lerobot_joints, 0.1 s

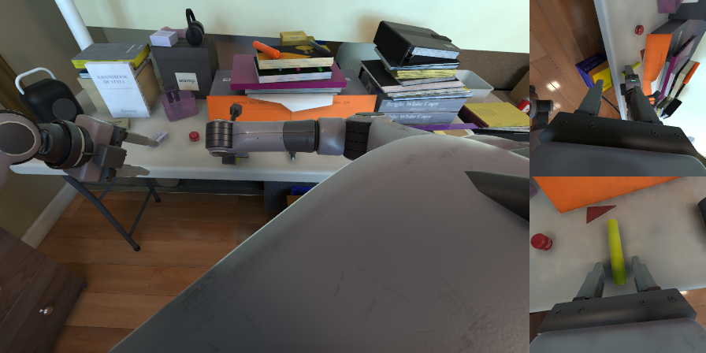R joints 55 42 -69 88 -156 85 92, 563 -349 22, 45 -46 -77, -72 -69 -1, 50. L joints 68 4 -60 73 -112 64 78, 535 -114 171, 23 -66 -71, 24 -67 70, 50. Torso joints 304. Camera 117 -54 487, 50 -46 -73, -68 -73 0
{"right_j1.pos": 54.5, "right_j2.pos": 41.5, "right_j3.pos": -68.7, "right_j4.pos": 88.0, "right_j5.pos": -155.6, "right_j6.pos": 85.2, "right_j7.pos": 92.0, "right_grip.pos": 53, "left_j1.pos": 67.7, "left_j2.pos": 3.6, "left_j3.pos": -60.4, "left_j4.pos": 73.5, "left_j5.pos": -111.6, "left_j6.pos": 64.5, "left_j7.pos": 77.8, "left_grip.pos": 54, "t1.pos": 304.0}

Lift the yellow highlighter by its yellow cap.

{"right_j1.pos": 54.3, "right_j2.pos": 41.5, "right_j3.pos": -68.8, "right_j4.pos": 87.8, "right_j5.pos": -155.8, "right_j6.pos": 84.8, "right_j7.pos": 92.1, "right_grip.pos": 53, "left_j1.pos": 67.7, "left_j2.pos": 3.6, "left_j3.pos": -60.3, "left_j4.pos": 73.5, "left_j5.pos": -111.6, "left_j6.pos": 64.5, "left_j7.pos": 77.8, "left_grip.pos": 54, "t1.pos": 304.0}
